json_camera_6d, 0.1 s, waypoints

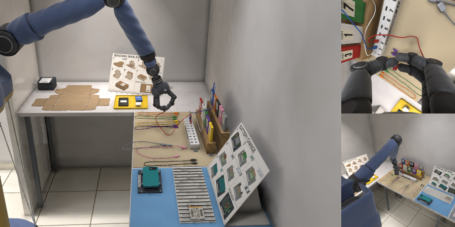R -19 -32 2137, 31 82 48, -86 45 -22, 0, tips 0 -12 159, 15 3 158, -15 11 161. Base. Camera 1012, 3 -91 -42
{"arm": {"position": [-0.019, -0.032, 2.137], "rotation": [0.397, 0.346, -0.850, -0.864, 0.453, -0.220], "gripper": 0.000, "thumb": [0.000, -0.012, 0.159], "index": [0.015, 0.003, 0.158], "middle": [-0.015, 0.011, 0.161]}, "base": [0.000, 0.000, 0.000]}

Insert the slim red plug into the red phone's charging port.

{"arm": {"position": [0.018, -0.059, 2.155], "rotation": [0.705, -0.023, -0.709, -0.476, 0.726, -0.497], "gripper": 0.001, "thumb": [0.000, -0.005, 0.154], "index": [0.015, 0.003, 0.157], "middle": [-0.015, 0.002, 0.157]}, "base": [0.000, 0.000, 0.001]}
